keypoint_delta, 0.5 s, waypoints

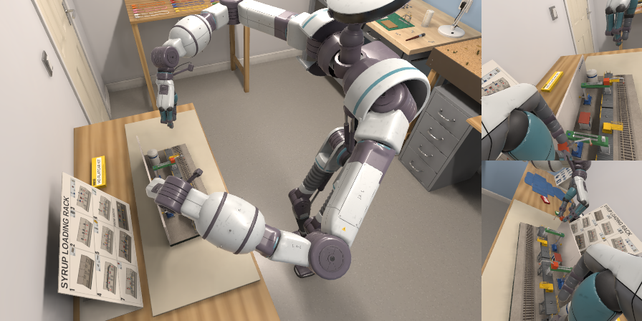R -292 875 1030, 0 100 0, -11 0 -99, 13, tips 21 35 153, 23 81 155, 9 55 93. L -245 906 646, 11 97 22, 85 2 -53, 3, tips 21 -40 153, 24 -72 156, 9 -55 85. Base. Camera 1958, -1 74 68, 100 1 0

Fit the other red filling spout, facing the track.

R500500500t500500500i500500500m500500500 L514514565513499483531499488t501494499i501505499m500500500 B500500500
